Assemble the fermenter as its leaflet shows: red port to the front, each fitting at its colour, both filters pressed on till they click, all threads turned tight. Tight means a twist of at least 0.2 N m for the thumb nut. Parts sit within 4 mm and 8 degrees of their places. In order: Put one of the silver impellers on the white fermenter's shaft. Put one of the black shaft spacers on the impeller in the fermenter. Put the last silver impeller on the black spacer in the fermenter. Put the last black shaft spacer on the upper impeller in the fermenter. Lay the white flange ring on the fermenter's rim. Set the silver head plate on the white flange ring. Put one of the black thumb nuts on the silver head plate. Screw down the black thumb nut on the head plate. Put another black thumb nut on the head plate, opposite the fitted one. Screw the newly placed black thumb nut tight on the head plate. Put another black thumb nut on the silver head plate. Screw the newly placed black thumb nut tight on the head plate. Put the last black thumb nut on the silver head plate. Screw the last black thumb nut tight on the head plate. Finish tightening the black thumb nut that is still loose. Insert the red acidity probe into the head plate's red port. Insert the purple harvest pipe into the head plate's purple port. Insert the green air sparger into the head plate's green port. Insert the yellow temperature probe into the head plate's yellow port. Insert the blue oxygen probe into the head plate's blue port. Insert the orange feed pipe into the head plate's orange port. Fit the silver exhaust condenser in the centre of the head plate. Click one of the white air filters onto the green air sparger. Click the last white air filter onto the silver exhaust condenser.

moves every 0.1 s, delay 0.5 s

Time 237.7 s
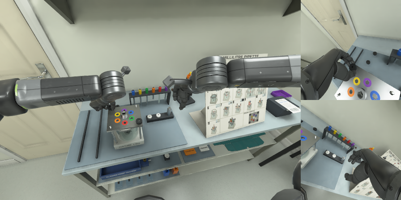C543 R533582338500600500489500599040t515519624i524574625m507574625r490540566l479539560e613523293 L457594344508598519592500460019t515470624i524436626m506437625r490457556l478458551e406538290 E487541

L499504499
L499503498
Lt502489497i499510497
Lt502487497i499511497
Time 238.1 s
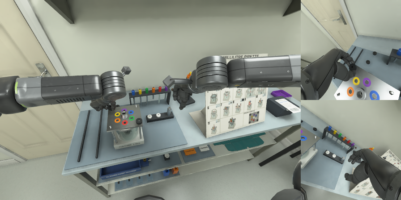C543 R533582338500600500489500599040t515519624i524574625m507574625r490540566l479539560e613523294 L457595344508598519592500460018t514470624i524436626m506437625r490457556l478458551e406537290 E487541

Lt502486496i498512497m500503499
Lt502485496
L499501499499499500500i498512496
L499501499496499501500
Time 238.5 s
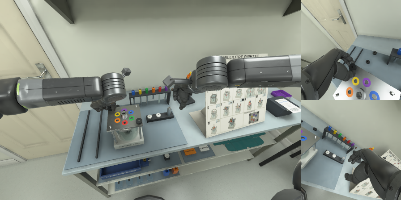C543 R533582338500600500489500599040t515519624i524574625m507574625r490540566l479539560e612523294 L457596344508598519592500460018t514470624i524436626m506437625r490457556l478458551e406538290 E487541

L500501500492500503500
L500501500490501504500e514491506
Re500500500 L500501500490500504500e516485505
L500501500490500504500
L500501500491500503500e513491504
L500501499494500502500
